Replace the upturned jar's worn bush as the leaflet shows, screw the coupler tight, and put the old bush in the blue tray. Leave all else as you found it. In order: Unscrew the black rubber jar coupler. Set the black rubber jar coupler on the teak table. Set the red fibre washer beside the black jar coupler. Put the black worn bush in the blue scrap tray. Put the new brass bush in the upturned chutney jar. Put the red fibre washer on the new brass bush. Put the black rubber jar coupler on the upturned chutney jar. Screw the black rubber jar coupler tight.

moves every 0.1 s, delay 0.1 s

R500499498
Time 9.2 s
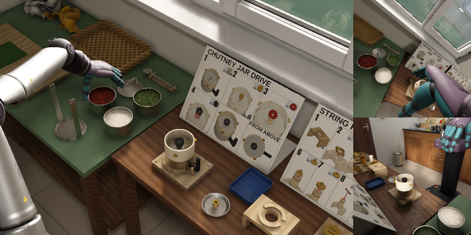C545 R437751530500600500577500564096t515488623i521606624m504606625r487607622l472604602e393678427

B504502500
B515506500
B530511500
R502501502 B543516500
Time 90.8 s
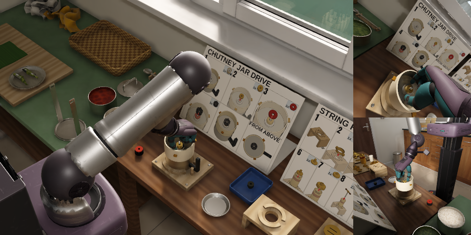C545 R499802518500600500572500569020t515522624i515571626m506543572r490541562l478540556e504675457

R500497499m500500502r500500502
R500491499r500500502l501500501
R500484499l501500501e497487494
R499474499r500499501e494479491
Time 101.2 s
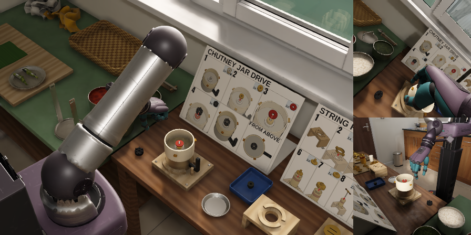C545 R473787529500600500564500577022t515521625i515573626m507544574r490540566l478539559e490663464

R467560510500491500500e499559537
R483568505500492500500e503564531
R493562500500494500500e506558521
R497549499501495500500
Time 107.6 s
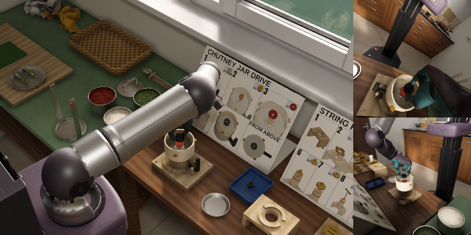C545 R499792519500600500414500449015t516526624i515568625m507545563r490543556l478542551e508696462

hold
hold
R499502499
R498505500
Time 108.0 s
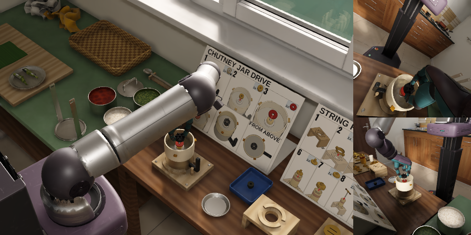C545 R499793519500600500414500449016t516526624i515568625m507545563r490543556l478542551e508696462

R498508500
R499510500
R499511499
R500511499
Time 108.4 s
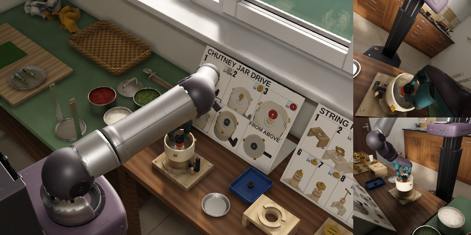C545 R498795519500600500414500449016t516526624i515568625m507545563r490543556l478542551e507697463

hold
R500504499
Rt499508498
hold
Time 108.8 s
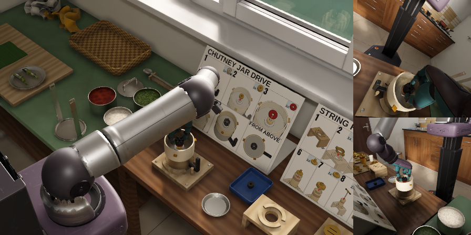C545 R499798519500600500414500449015t516526624i515568625m507545563r490543556l478542551e507699463

Rt499509498i502490498
Rt500511497i502488497
R500500499500501500500t500514496i502485496
R500500499500509500500t500516496i502483495
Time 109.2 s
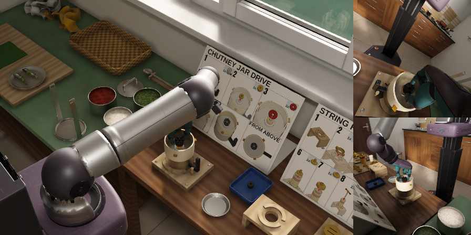C545 R498798519500600500414500449015t516526624i515568625m507545563r490543556l478542551e507699464

R500500498500521500500t500518495i503481494
R500500498501539500500t500519495i503480494
R500500499501556500500t501519495i503481494
R500500499501567500500t502519495
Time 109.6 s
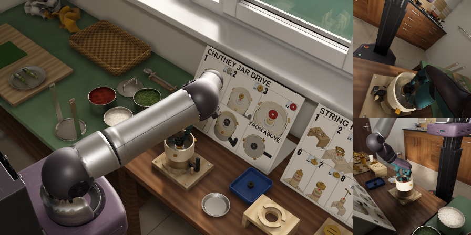C545 R499798519500600500404500472014t514526624i515566625m507545563r490543556l478542551e509698460

R500500499500573500500
R500500499500574501500
R500500498500575501500
R500500498501575501500
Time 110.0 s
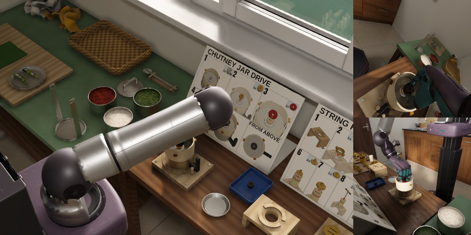C545 R499798519501600499411501546015t514526624i515566625m507545563r490543556l478542551e516690445

R500500498501576500500
R500500498501576500500
R499500498501575500500t505520494i503483495
R499500498501575500500e474471533
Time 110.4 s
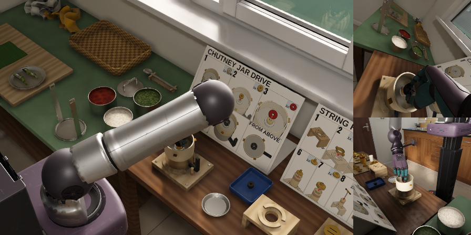C545 R499798519500600499472500596015t512525624i515565625m507545563r490543556l478542551e515679438

R500500497500575499500e470478543
R500500497500575499500
R499500496499575499500
R499500497499575499500e469504551
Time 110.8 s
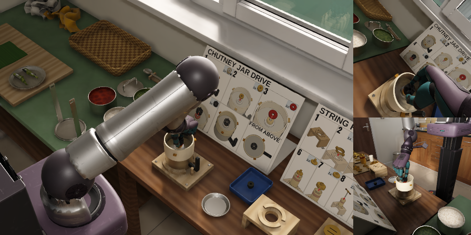C545 R499798519499600501550500586015t513525624i516565625m507545563r490543556l478542551e507671448

R499500497499575499500
R498501497499575499500t507521494i502484495
R497501497499575499500
R497501498499575500500e487532532
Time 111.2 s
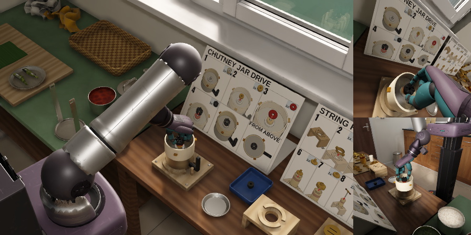C545 R500798519500600501597500523015t514525624i515565625m507545563r490543556l478542551e499673463

R497501499499575500500
R497501499499575501500
R497501499499575501500
R498501499499575501500
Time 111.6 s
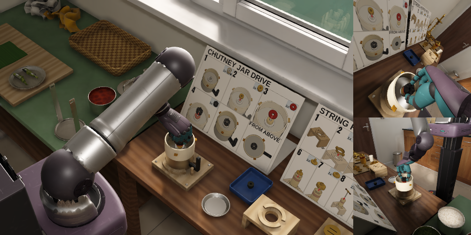C545 R499798518500600501584500446015t515525624i515566625m507545563r490543556l478542551e496683471

R498500500499575501500
R499500500500575500500
R499500500500575500500
R500500500500575500500
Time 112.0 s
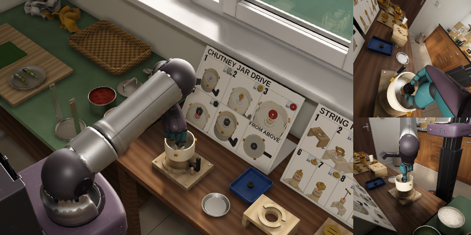C545 R499798519500600500519500402015t515526624i515566625m507545563r490543556l478542551e496694474

R501500500500575501500
R501500500500575501500
R502500499500572501500e533518462
R502500499500553501500
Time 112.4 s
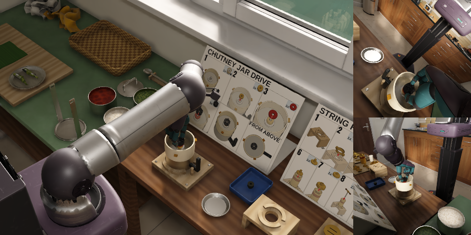C545 R498798519501600500442500418015t516526624i515566625m507545563r490543556l478542551e502701470

R501500498500531501500
R500500499
R500500499
R501500499501502500500
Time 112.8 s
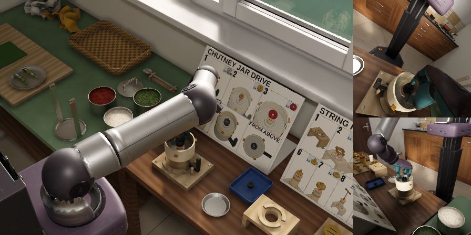C545 R499798519500600499417499444015t516526624i515566625m507545563r490543556l478542551e509704462

hold
hold
Rt502515496i502487496
Rt501505499i501495499
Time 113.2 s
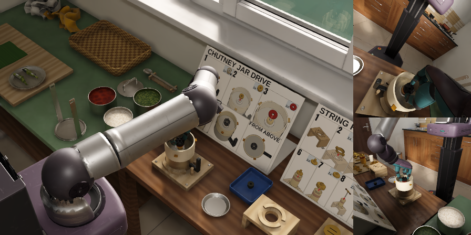C545 R499798519500600500417500445015t516526624i515566625m507545563r490543556l478542551e509704461

Rt500499500i500501500
R500500499500498500500t500496500i500502500
R500500499500490500500t500495500i500504500
R499500499500479500500
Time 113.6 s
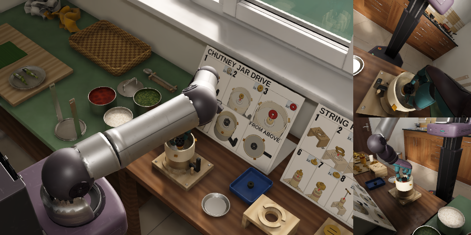C545 R499798519500600500417500444019t516524624i515570625m507545563r490543556l478542551e509704461

R499499499500461500500
R499499498500446500500i500502500m500499505r500499502l501498502
R499499498500434500500m500498507r500498506l501498506
R499499498500429499500m499499508r500498504l500499504
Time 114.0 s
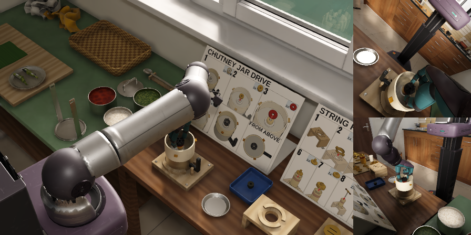C545 R499798519500600500447500415023t516521624i515573625m507544565r490542557l479540552e505704467

R500498499500427499500t499499500m499500506r500497504l500499503
R500498499500426499500m500501504r500498504l500500502
R500498499499426499500m500500502
R500499499499425500500m500500502l500500502
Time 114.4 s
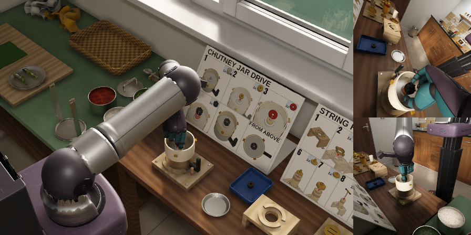C545 R499798519500600501523501403024t515520624i515574625m506544573r490539563l478539557e499698473

R499499498499426500500r500501502
R499499498500426500500l500500502
R499499498500426499500l501500501
R499499498500426500500
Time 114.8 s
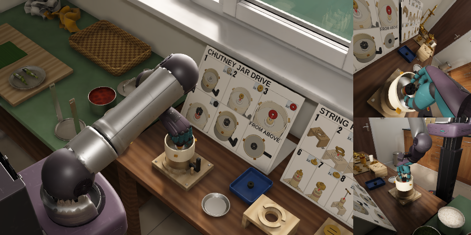C545 R499798519500600500586500449024t515520624i515574625m506543574r490540566l478539559e498688471

R499499498500426500500
R499499498500427500500e514472468
R499499498500427500500
R499499498501427500500
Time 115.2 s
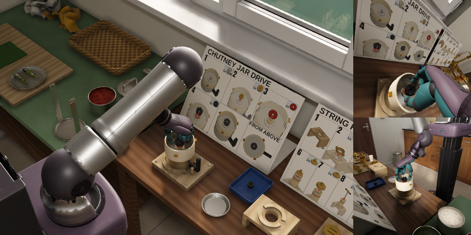C545 R499798519500600500596500527024t515520624i515574625m506543574r490540566l479539559e500677464

R499500497501426501500e524488454
R498500497500426501500
R499500497500426501500
R500499497501426500500
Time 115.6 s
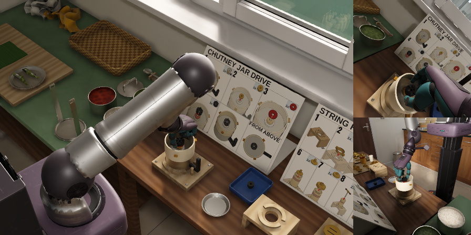C545 R499798519500600499547500588024t515520624i515574625m506543574r490540566l479539559e506672452

R501499497501426500500
R502500496501427500500e526532467
R504499497500427500500
R504499498500427501500
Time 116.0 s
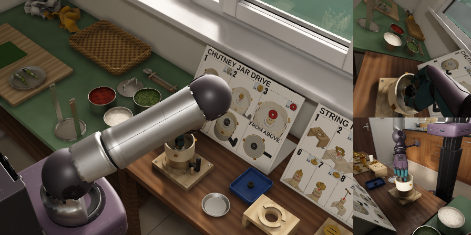C545 R498799519501600500469501595024t515520624i515574625m506543574r490540566l479539559e514677439

R503499499500427501500
R502499499500427501500
R502499499500427501500
R501499500499427501500
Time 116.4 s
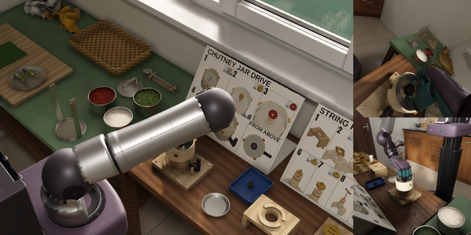C545 R499799519501600500410501544024t515520624i515574625m506543574r490540566l479539559e517688441

R500499500499427501500
R500499501499431501500
R500498501499449501500
hold
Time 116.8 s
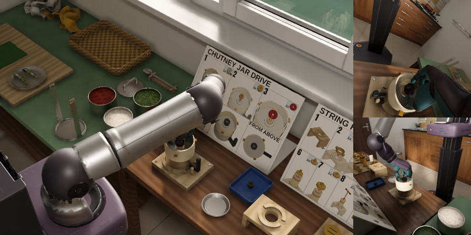C545 R499799518500600501405501467024t515520624i515574625m506543574r490540566l479539559e512697456

R500498500499488500500
hold
hold
hold
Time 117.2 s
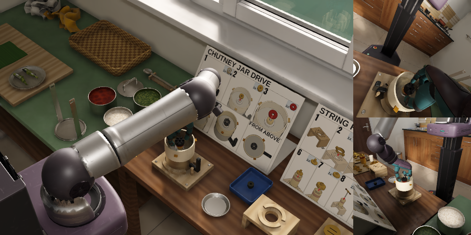C545 R499798519500600500412500452024t515520624i515574625m506543574r490540566l479539559e508700462

hold
hold
Rt500504500i500495500
hold
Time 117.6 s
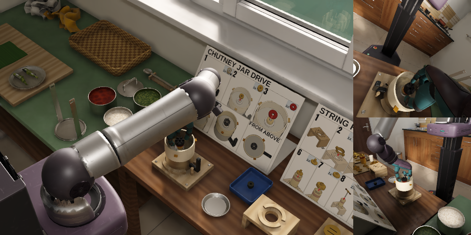C545 R499798519500600500412500452024t515520624i515574625m506543574r490540566l479539559e508700463

Ri500495500
Rt500503500i500495500
Rt500503500i500495500
Ri500500499
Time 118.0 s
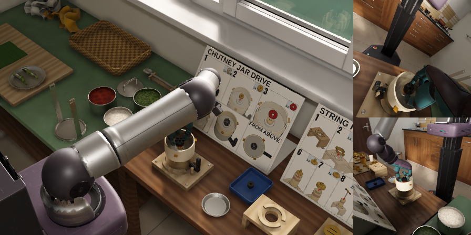C545 R499798519500600500412500452017t515524624i515568626m506543574r490540566l479539559e508700463

Rt500501500i500496499
Rt501508499i502490498m500500498r500500498l500500499
Rt501514497i502483496m500500497r500500497l500500497
Rt502517496i503481495m500500497
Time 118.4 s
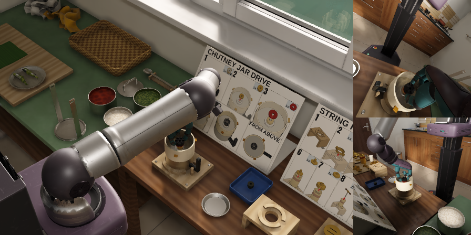C545 R499798519500600500412500452015t515525624i515567625m506543573r490540565l479539559e508700463

R500500499500505500500t502518495i503481494m500500497r500500497l501500497
R500500499500514500500i503481494m500500497r500500497
R501500498500530500500t502519495m500500497l501501498
R501499498501548500500i502480494m500500497r500500497l500500498
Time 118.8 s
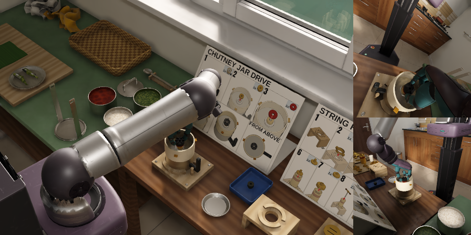C545 R499798519500600500409500459014t515526624i516566625m506543569r490540561l479539555e508700462

R501499498501562500500m500500497l500500498
R501499498501570500500m500500497r500501497l500500498
R500500498500573500500t504519494m500500497l500501498
R500499498500574501500
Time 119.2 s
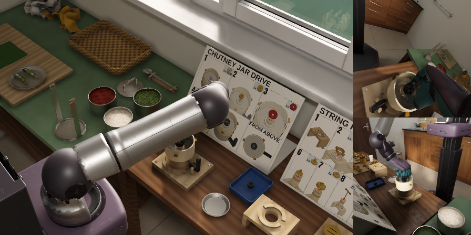C545 R499798519501600500402501521014t514526624i515566625m506543565r491540558l479540553e515694450

R500499498501575501500t504520494m500501498r499501499l500501499
R500499498501575501500
R499499497501575500500
R499499498500575500500i503482494r500502499l500501499
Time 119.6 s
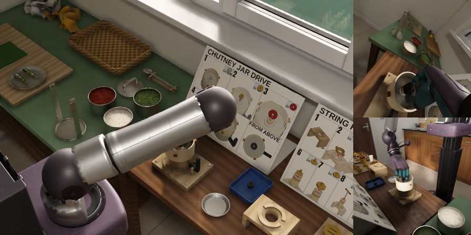C545 R499798519500600500447500585015t515525624i515565625m506544563r490541557l478541551e517684438

R499499498500575500500e477469528
R499500497500575499500
R500500496500575499500
R500500496499574498500e468492551
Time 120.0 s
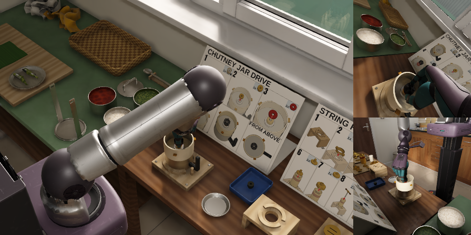C545 R499798519498600500525500597015t514525624i515565625m506544563r490543556l478542550e511674443

R499500496499574499500e469501551
R498500497499574499500e472509548
R498500497499575499500
R497500497498575499500
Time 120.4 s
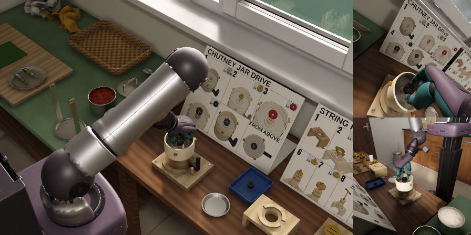C545 R500798519499600501587500550015t514525624i515565625m506544563r490543556l478542550e502673458

R497500498498575499500e484528535
R497500498498574500500
R497501499499574500500
R497501499499574500500
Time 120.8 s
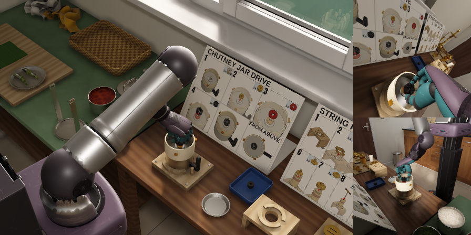C545 R500798519500600501596500472015t514525624i515565625m506544563r490543556l478542550e497680469

R497500499499575500500
R497500500499575501500
R498500500500574501500t506520494m500501500
R499500500500574501500
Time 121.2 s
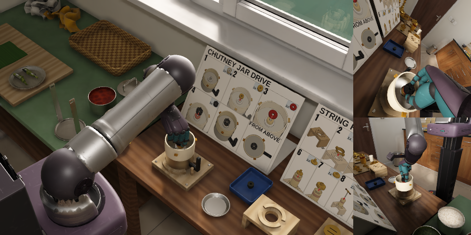C545 R499798518500600500546500411015t514525624i515565625m506544563r490543556l478542550e496691474

R500500500500574500500
R500500500500575500500
R500500500500575501500
R501500499500575501500
